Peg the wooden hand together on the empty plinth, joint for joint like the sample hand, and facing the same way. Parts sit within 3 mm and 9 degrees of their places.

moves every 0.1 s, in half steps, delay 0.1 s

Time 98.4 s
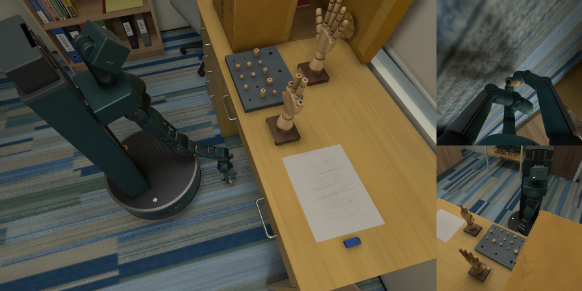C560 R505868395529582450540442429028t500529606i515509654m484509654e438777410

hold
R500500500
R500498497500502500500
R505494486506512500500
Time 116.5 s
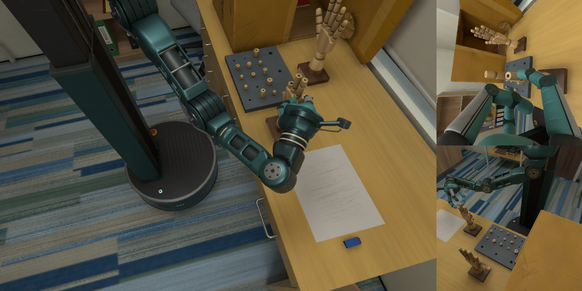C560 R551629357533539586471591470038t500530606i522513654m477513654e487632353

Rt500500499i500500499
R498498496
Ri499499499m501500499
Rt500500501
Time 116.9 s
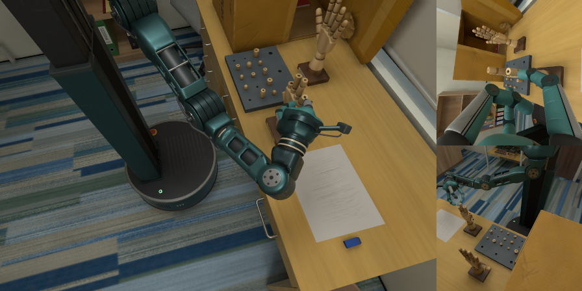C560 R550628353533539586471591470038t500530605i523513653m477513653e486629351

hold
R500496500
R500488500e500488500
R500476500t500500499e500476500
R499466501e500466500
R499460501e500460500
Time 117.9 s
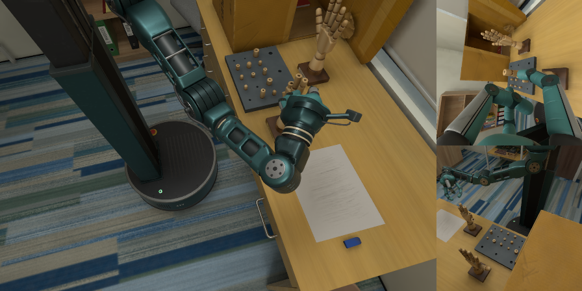C560 R550616353533539586471591470037t500530606i522513652m478513652e487618351

R500460500t500500499e500460500
R499460501t500500499e500462500
R500458503e500460500
R501456501e500456500
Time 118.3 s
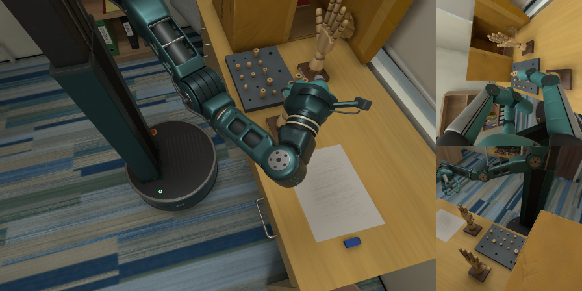C560 R550607353533539586471591470037t500530606i522513652m478513652e487609351

R500458500t500500501e500456500
R500460500e500458500
R500462500e500460500
R500460500t500500499e500460500
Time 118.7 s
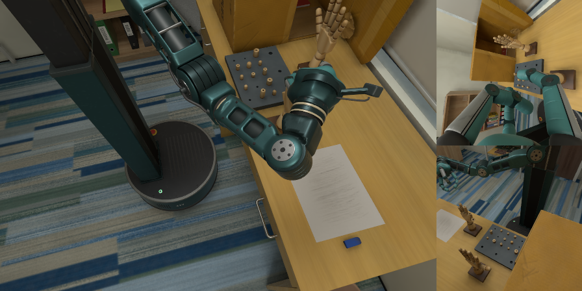C560 R550598353533539586471591470037t500530606i522513652m478513652e487600351

R500460500t500500499e500460500
R499460501e500460500
R499458501e500458500
R500454500t500500501e500454500
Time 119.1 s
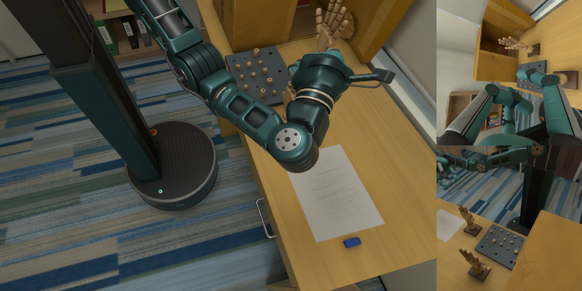C560 R550590353533539586471591470037t500530605i522513652m478513652e487592351

R500454500e500454500
R500456500e500454500
R500454500t500500499e500456500
R500458500t500499499e500458500
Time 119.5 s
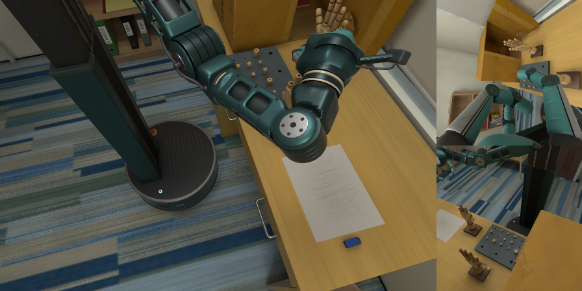C560 R550580353533539586471591470037t500530606i522513652m478513652e487583351

R500458500e500460500
R499462501t500500501e500462500
R500458500e500458500
R500460500e500458500
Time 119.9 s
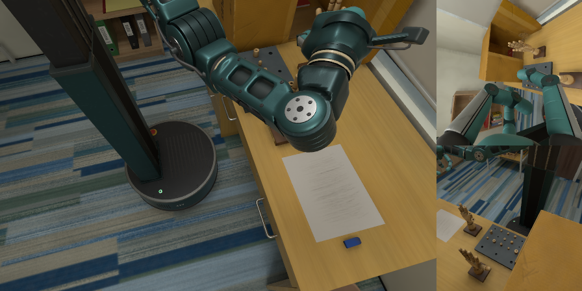C560 R550572353533539586471591470037t500529606i522513652m478513652e487574351

R500460500e500458500
R499464501t500500499e499460501
R500472500e499462501
R500482500e500474500
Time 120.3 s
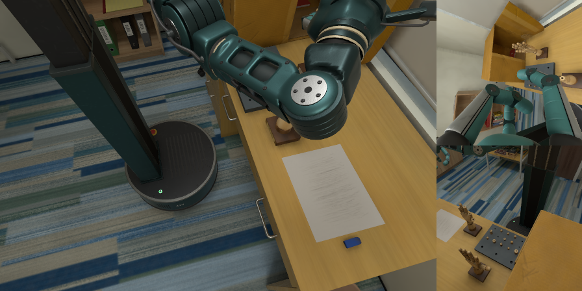C560 R550564353533539586471591470037t500530606i522513652m478513652e487566351

hold
Rt500500501
R501498501
hold
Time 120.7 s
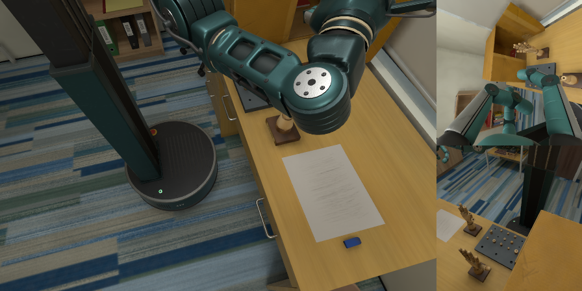C560 R550562353533539586471591470037t500529606i522513652m478513652e486562351

Rt500500499
Rt500491517i494497500m505497500
R505508507t500453544i498499500m501499500
R508520515t500457539
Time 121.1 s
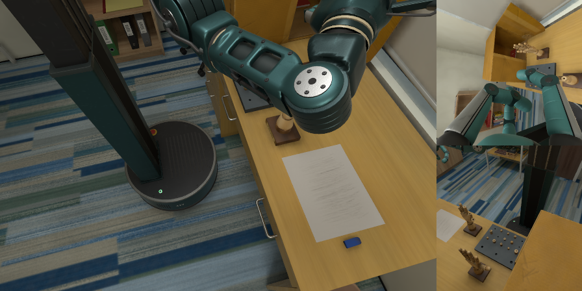C560 R550562353533539586471591470031t500525615i520512652m480512652e487563351

R514532523497500506500t500462526
R517540532495498512500t500481508
R523552546492498517500
R528568558490498523500t500494502
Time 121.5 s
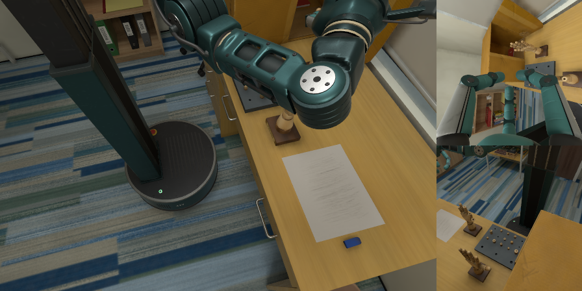C560 R553569359530543585467589467028t500480651i520512652m480512652e488566354

R530576565487498523500
R528578570487498520500
R524580571487498520500
R519582571487498520500
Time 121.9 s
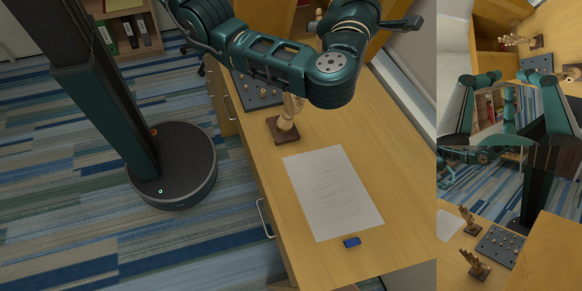C560 R559585372521554582454579459031t500476652i520512652m480512652e491574362

R516580572485498519500
R512580573484500518500
R506580573482500516500
R502580572482500516500
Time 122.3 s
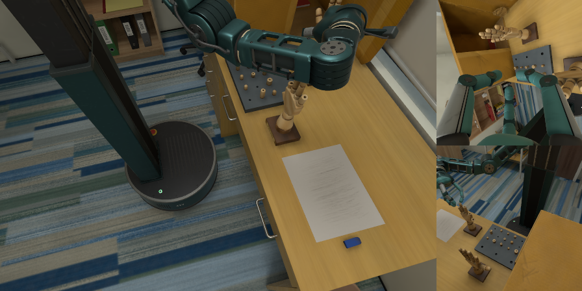C560 R561602387512565575444567451031t500476652i520512652m480512652e492583373

R497580574482500516500
R493580572481500515500
R488582573479500514500
R483582571478500512500
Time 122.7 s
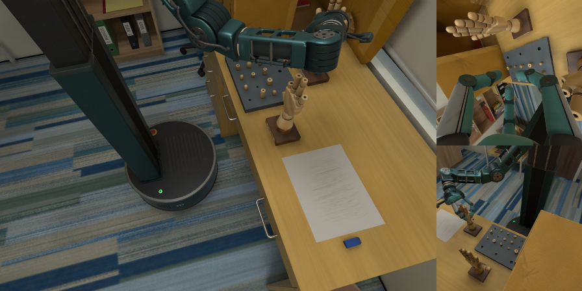C560 R560619402504575566438553443031t500476652i520512652m480512652e490592384

R476580570475500512500
R472578569474500511500
R466578567473500508500
R459580565472500507500
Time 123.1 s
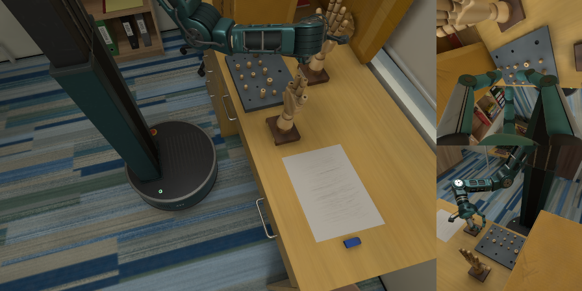C560 R555636416497586551434537435031t500476652i520512652m480512652e485601396

R450578560468500506500
R443574556466498504500
R437568551465498500500
R434564545463498496500
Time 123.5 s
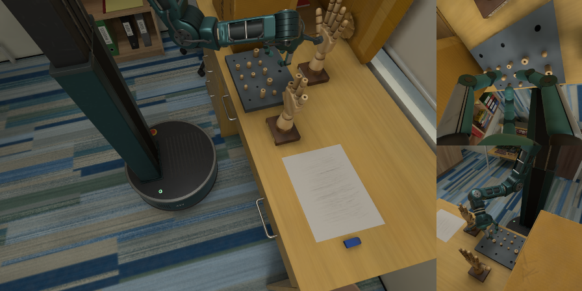C560 R544652427493595531433518428031t500476652i520512652m480512652e474609407

R434556537463498493500
R437546527464498492500
R448540515473498491500
R462538509484498494500
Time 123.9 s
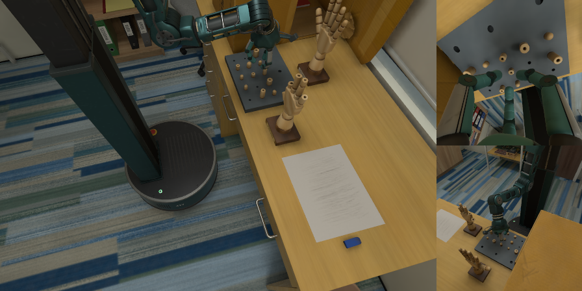C560 R531664433498600505435502424031t500476652i520512652m480512652e457614415

R479536505
R493534502497500500500
R500522500
hold
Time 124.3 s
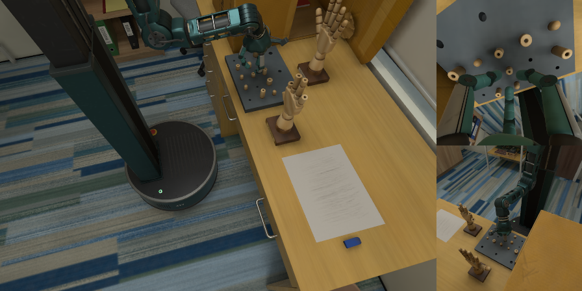C560 R527671434500600499435499424031t500476652i520512652m480512652e450616415

hold
hold
R500520500t500505500i496498500m504498500
R500540500
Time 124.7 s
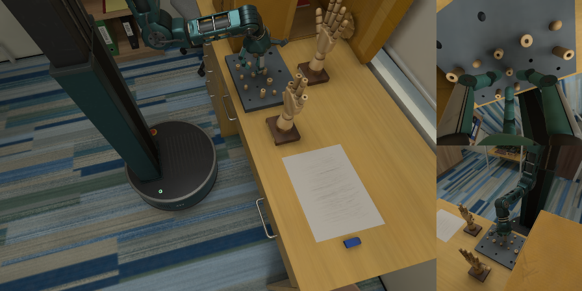C560 R527671434500600500435500424031t500476652i520512652m480512652e450616415

R500544500t500505500i496498500
R500534500501500499500t500505500i496497500m504498500
R500520500t500505500i496498500m504498500
Rt500505500i496497500m504498500
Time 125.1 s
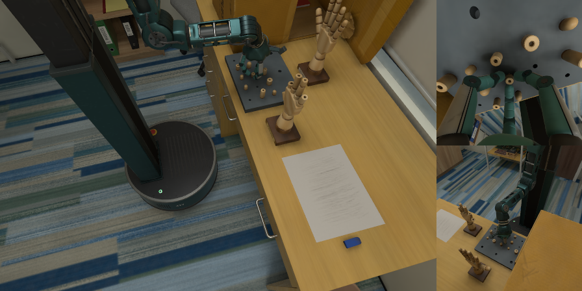C560 R527680434500600500435500424019t500483653i515509653m484509652e451616415

Rt500505500i495497500m504498500
Rt500505500i495497500m504498500
Rt500502499i497498499m503498499
Rt500506496i492495494m508495495
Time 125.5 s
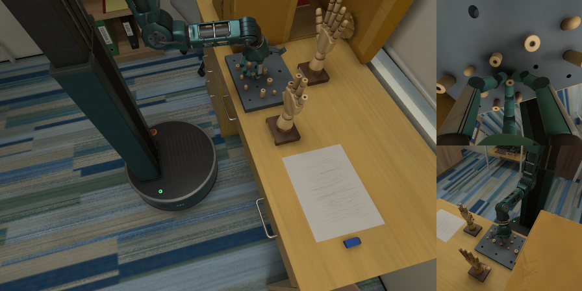C560 R528680434500600500435500424012t500487653i513507654m487508653e450616415

R500498500t500510494i487492491m513493492
R500482500t500511494i486492491m513492492
R501464499
R500454497
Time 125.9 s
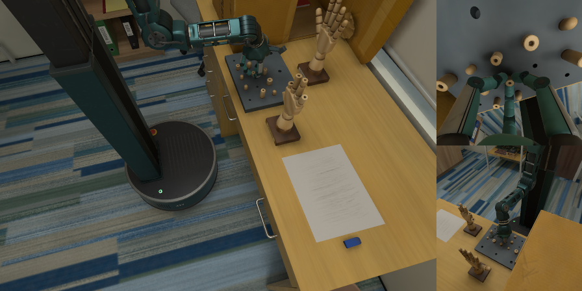C560 R528677434500600500435500424010t500488652i512507652m488507652e450616415

R501450493
R506434481501502501500
R513418468503504503500
R518410454504506504500
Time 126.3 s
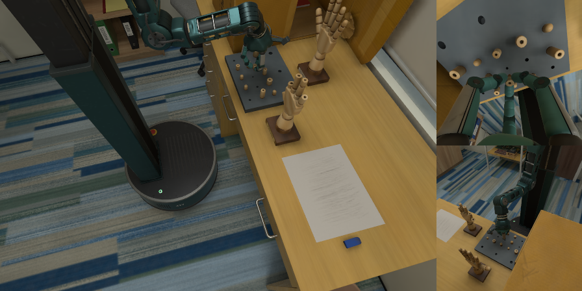C560 R528665431500600501435501424010t500488652i512507652m488507652e451616415

R522410444506506503500
R523412437507508504500
R524416432506508505500
R525418428506508505500
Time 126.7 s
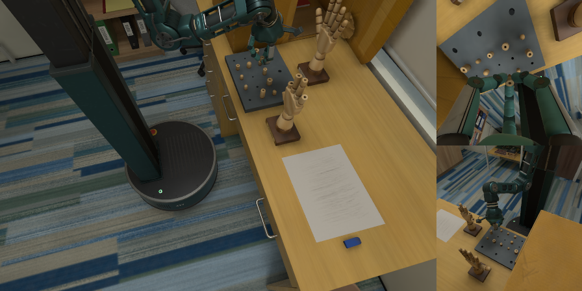C560 R532647420498600506431503428010t500488652i512507652m488507652e458614412

R528420425507508504500
R528424422507508504500
R529428421507508504500
R529432418507508504500
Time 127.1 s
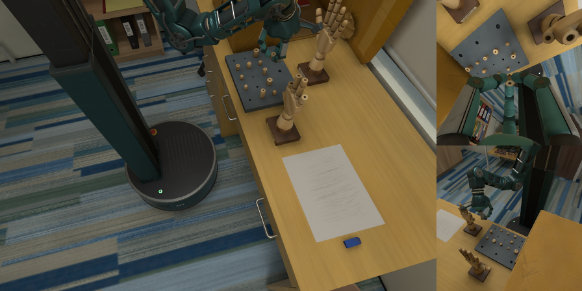C560 R538631405496599511427505432010t500488652i512507652m488507652e472609405

R530434417507508504500
R530436414506508505500
R532438412506508505500
R532444409507510504500
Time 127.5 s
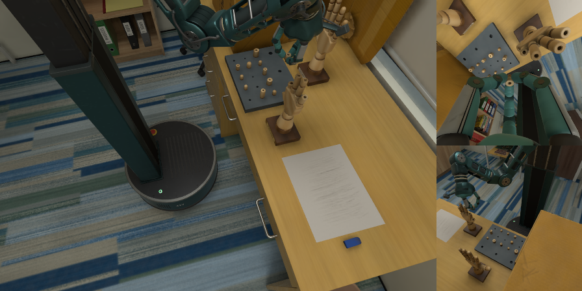C560 R544617387494598516423506437010t500488652i512507652m488507652e484600393

R533452408506510503500
R536466402506508503500
R537484404506506503500
R528524425504506501500
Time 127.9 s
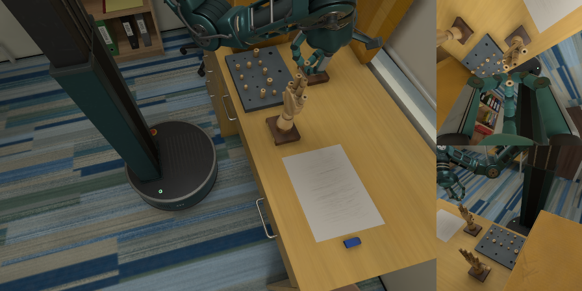C560 R551608368492597522419507442010t500488652i512507652m488507652e493587379

R518558451503504500500
R508566480
R503548500499502499500
R499526507
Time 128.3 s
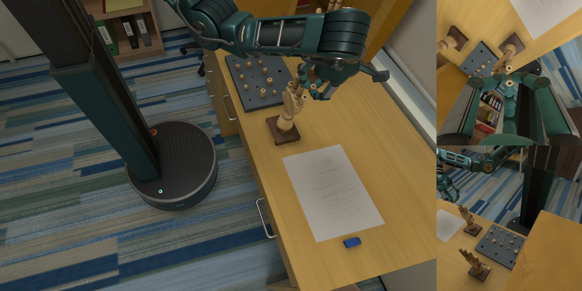C560 R554618359492596525417508444010t500488652i512507652m488507652e494581373

R499510504
hold
hold
R500508503
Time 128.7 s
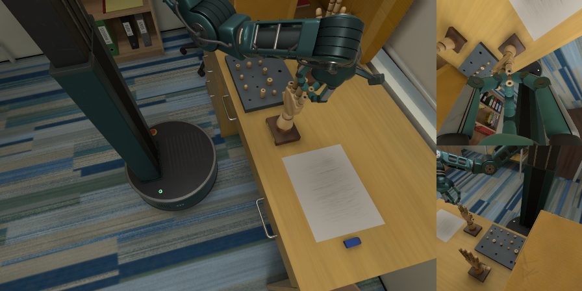C560 R554620360493597524417508445010t500488652i512507652m488507652e493583374

R500518506501500501500
R499522507
R500520506
R499516504
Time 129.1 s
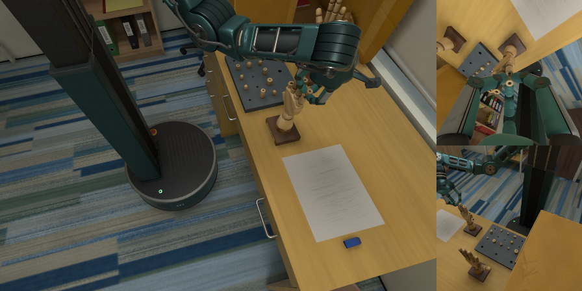C560 R554624361492597525417507445010t500488652i512507652m488507652e493584375

R499514504
R499514504
R499512504
R499508501
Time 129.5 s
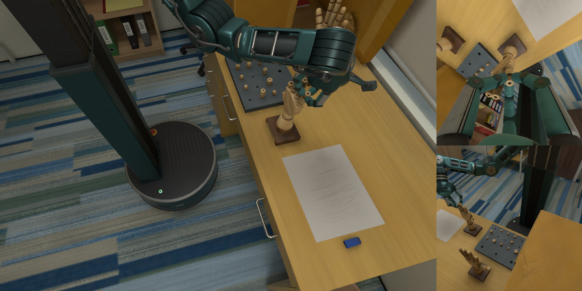C560 R554627361492597525417507445010t500488652i512507652m488507652e492586375

R500502500
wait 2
R500500500t500507497i491494495m509494495
R500498500t500502499i497498499m503498499
Rt500499500i501500500m499500500
Rt500499500m499501500
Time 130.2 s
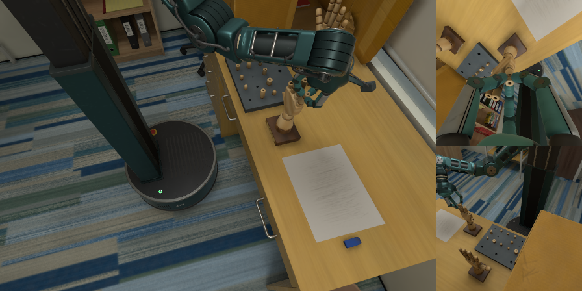C560 R554627361492597525417507445011t500487652i512507652m487507652e492586376

Rt500498500i501501500m498501500
Rt500498500i502501500
R501492499t500494500i505503500m495503500
R501482496t500493500i506504500m494503500
R502460491t500494500
R500442492
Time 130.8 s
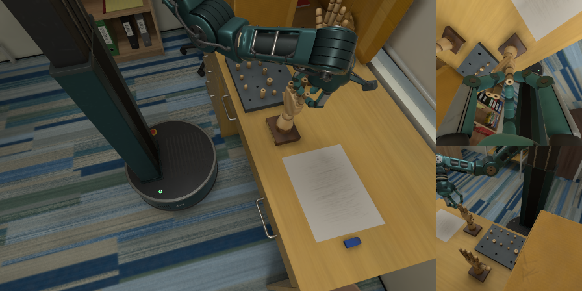C560 R554625361492597525417507445023t500481652i517510652m483510652e492585375

R488430513
R472434542497498500500t500499500
R458470573494498497500
R449510591493500499500
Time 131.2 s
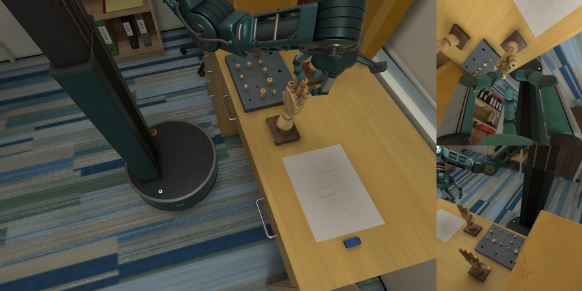C560 R552613364492597524417507444029t500477652i520511653m480512652e493585375

R446542600493500499500
R450554596493500499500
R451562591493500499500
R453564587493500499500
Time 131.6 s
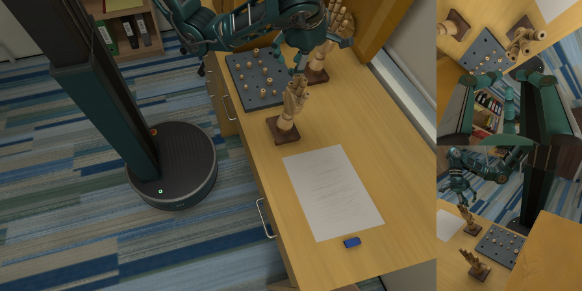C560 R542618382495598518417506444030t500477652i520511653m480512652e483600389

R454568585491500498500
R457570583491500498500
R458572581491500498500
R458574581491500498500
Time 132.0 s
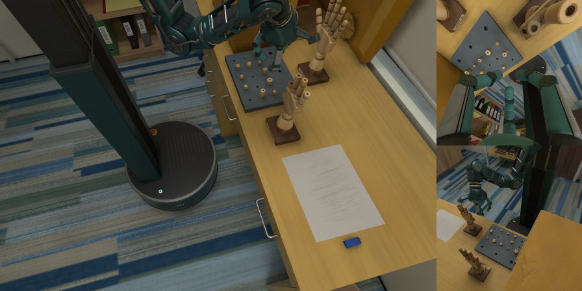C560 R532632400496599512417504444030t500477652i520511653m480512652e468611403

R459578577491500498500
R461580575493498496500
R461584572493500496500
R463586569493500496500
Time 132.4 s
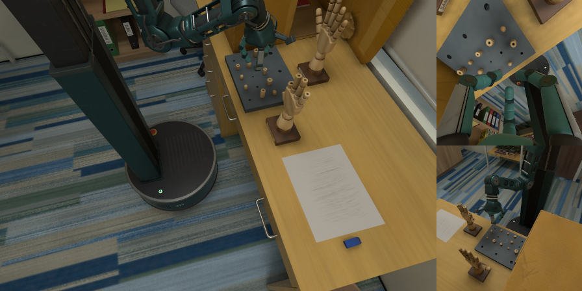C560 R524648416498600505418501443030t500477652i520511653m480512652e450616413

R467588562494500497500
R474584552
R482572535499500499500
R491552519
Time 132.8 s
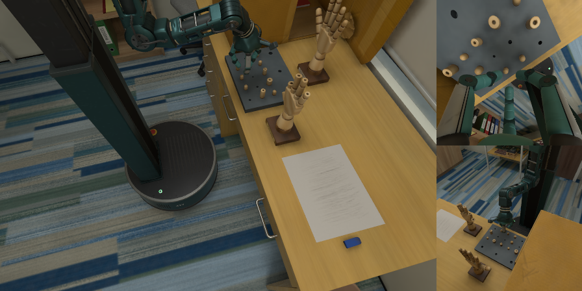C560 R517666428499600501418500443030t500477652i520511653m480512652e438616414

R497528506
hold
hold
hold
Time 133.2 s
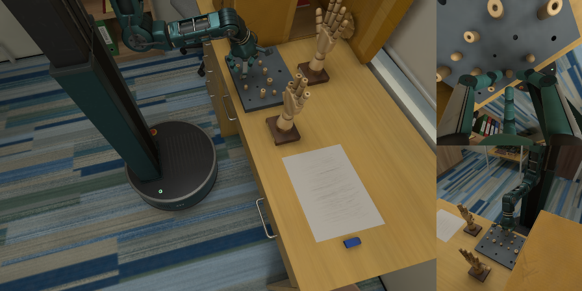C560 R516673431500600500418500443030t500477652i520511653m480512652e436616414

hold
R500516500t500503500i497499500m502499500
R500532500t500505500i496497500m504498500
R500536500499502501500t500505500
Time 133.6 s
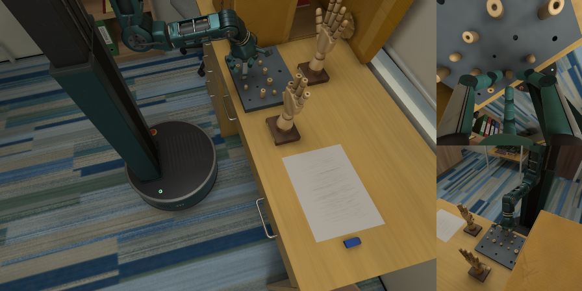C560 R516675431500600500418500443028t500478652i519511653m480511652e436616414

R501528501t500505500i495497500m504498500
R500516500t500505500i495497500m504497500
Rt500505500i495497500m504498500
Rt500505500i495497500m504497500
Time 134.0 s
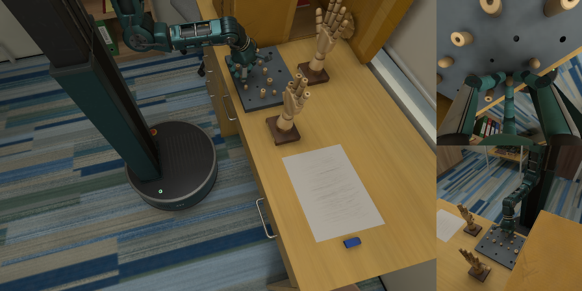C560 R516680431499600500417499444015t500485652i513508653m485509653e436616414

Rt500505500i495497500m505497500
Rt500502499i497498498m503499499
Rt500505497i492495495m507496496
R499498501t500509494i487493491m512493492
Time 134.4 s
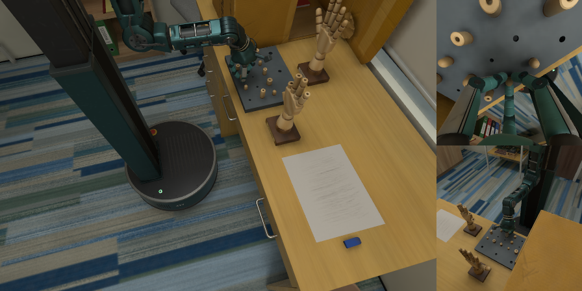C560 R516680431499600500417499444011t500487653i511506653m487508653e436616414

R500482500t500511494i486492491m514492491
R500464500
R503454497
R507450490
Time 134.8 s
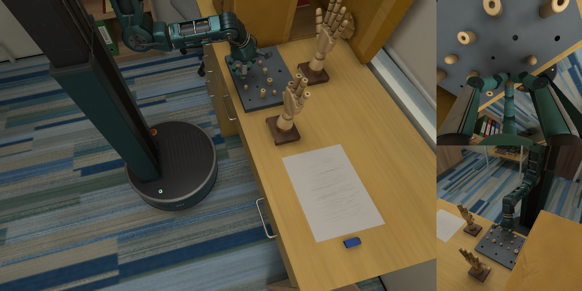C560 R516675431499600500417499444009t500488652i510506652m488507652e436616414

R516436474503500500500
R524422457
R529418442504500501500
R533418432506500503500
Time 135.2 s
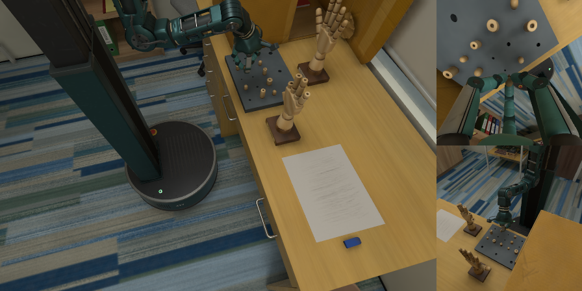C560 R519661424500600501417501444009t500488652i510506652m488507652e439616414

R534422425507498504500
R532424421507498504500
R531428419507500504500
R530428417507500504500
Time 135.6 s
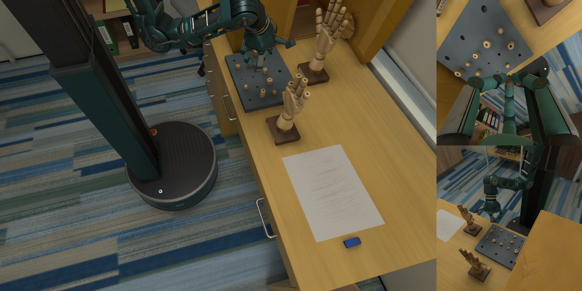C560 R526645409498600507418502443009t500488652i510506652m488507652e452615411

R530432414507500504500
R529434412509500502500
R529436412507500501500
R529438410506500503500
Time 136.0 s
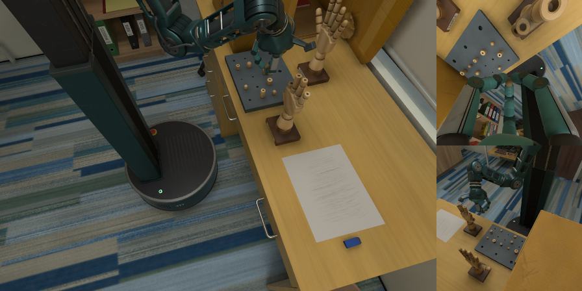C560 R532631391496599513418505444009t500488652i510506652m488507652e467610401

R532442409507500504500
R534444409507500504500
R542446410507500501500
R550452413507500501500
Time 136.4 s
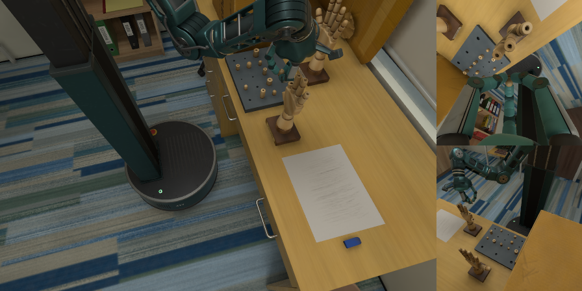C560 R538619373494598519418506444009t500488652i510506652m488507652e480600386

R562466427
R571484443503500500500
R557508471
R536522493
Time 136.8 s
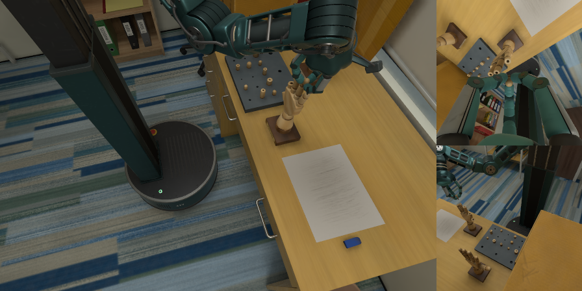C560 R551613359493597523418507444009t500488652i510506652m488507652e491585374

R516520504
hold
R500502503
hold
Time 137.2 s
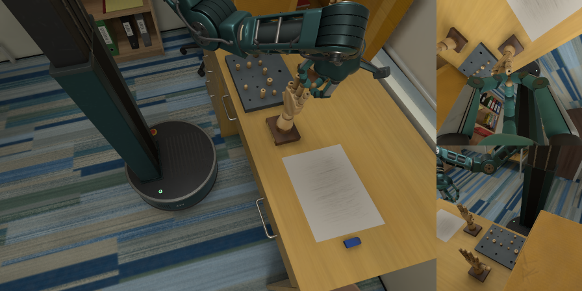C560 R554616359494597522418508444009t500488652i510506652m488507652e493582373

hold
hold
R501508501500500503500
R501516501499500504500
